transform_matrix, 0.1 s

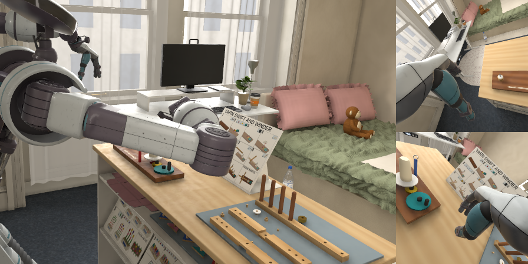R 666 -39 149, 0 0 -100, 91 42 1, 46, tips 21 25 153, 34 91 155, 9 92 154. L 454 576 381, 0 0 -100, -82 -57 0, 119, tips 21 14 152, 30 -130 154, 6 -130 154. Base. Camera -233 -1396 755, 54 79 -29, 84 -54 7
right matrix: -0.415 0.910 0.005 0.666 0.910 0.415 0.002 -0.039 0.000 0.005 -1.000 0.149; gripper: 0.046; thumb: 0.021 0.025 0.153; index: 0.034 0.091 0.155; middle: 0.009 0.092 0.154
left matrix: 0.568 -0.823 0.001 0.454 -0.823 -0.568 -0.004 0.576 0.004 0.002 -1.000 0.381; gripper: 0.119; thumb: 0.021 0.014 0.152; index: 0.030 -0.130 0.154; middle: 0.006 -0.130 0.154
base: 0.000 0.000 0.000

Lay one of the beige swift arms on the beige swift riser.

right matrix: -0.366 0.930 -0.003 0.668 0.930 0.366 -0.005 -0.097 -0.004 -0.004 -1.000 0.139; middle: 0.009 0.091 0.154
left matrix: 0.568 -0.823 0.000 0.454 -0.823 -0.568 -0.003 0.576 0.002 0.002 -1.000 0.382
